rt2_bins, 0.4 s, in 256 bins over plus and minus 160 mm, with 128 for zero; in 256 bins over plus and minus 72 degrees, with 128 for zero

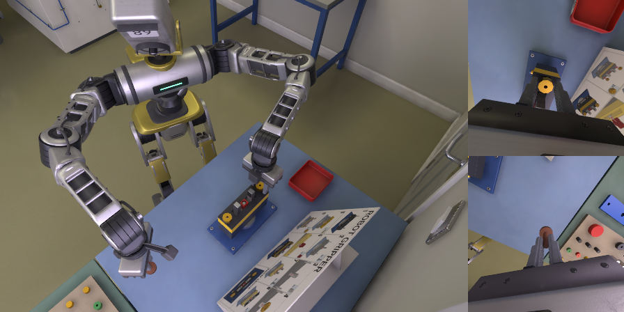R 588 -244 193, 0 0 -100, 90 -44 0, 11. L 490 132 133, 0 0 -100, 92 39 0, 35. Base. Camera 887 -154 965, -52 26 -81, 44 90 0

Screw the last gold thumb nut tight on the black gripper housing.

0 128 128 128 128 128 128 241 128 128 128 128 128 69 223 128 128 128
